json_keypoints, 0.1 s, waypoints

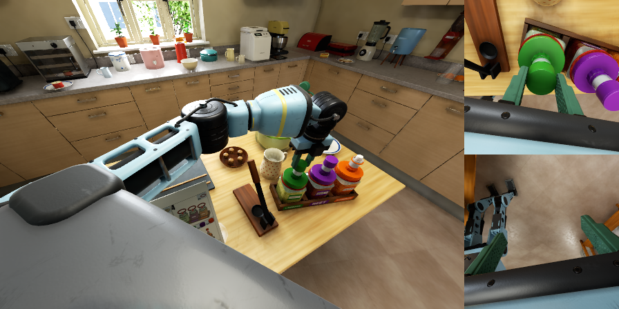R 286 -460 351, -23 0 -97, 0 -100 0, 110. L 556 -18 221, -1 0 -100, 61 -79 0, 40. Base. Head 26 44. Camera 119 36 622, 65 32 -70, 44 -90 0
{"right": {"points": [312.8, -459.8, 468.3, 285.4, -395.0, 351.4, 285.6, -525.0, 351.6]}, "left": {"points": [556.6, -18.1, 340.5, 574.2, -42.1, 220.5, 537.6, 5.1, 220.6]}, "base": [0.0, 0.0, 0.000], "head": [0.456, 0.769]}

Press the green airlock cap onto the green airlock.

{"right": {"points": [310.6, -459.9, 469.1, 285.0, -395.1, 351.8, 285.2, -525.1, 351.9]}, "left": {"points": [557.3, -17.5, 341.4, 578.7, -47.0, 221.4, 534.3, 10.6, 221.4]}, "base": [0.6, -0.4, 0.000]}
